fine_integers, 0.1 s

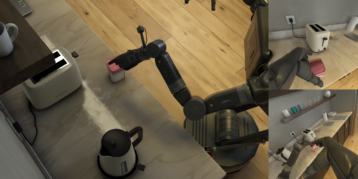R 340 -61 417, 23 81 -54, 96 -28 -1, 96, tips 15 -12 123, 21 106 124, 4 106 125, -13 107 122, -28 104 102. L 668 83 168, 39 -47 -79, -77 -63 0, 68, tips 15 10 124, 15 -103 124, 6 -43 73, -10 -41 64, -22 -40 58. Camera 500 1007 1447, 6 -51 -86, -99 -12 1
33979,-6110,41685,-18732,-13986,-10233,9600,1492,-1201,12307,2112,10563,12425,394,10631,12533,-1256,10666,12163,-2816,10434,10224,66827,8266,16798,24749,-11722,8454,6840,1531,1002,12372,1532,-10329,12447,603,-4347,7343,-970,-4082,6383,-2172,-3961,5762

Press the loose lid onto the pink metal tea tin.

33930,-6032,41690,-18740,-13985,-10232,9600,1492,-1200,12307,2112,10562,12425,393,10631,12533,-1256,10666,12164,-2816,10434,10224,63042,9092,18132,24484,-11572,8813,6798,1509,993,12381,1515,-10367,12485,604,-4352,7370,-971,-4082,6583,-2144,-3962,5804
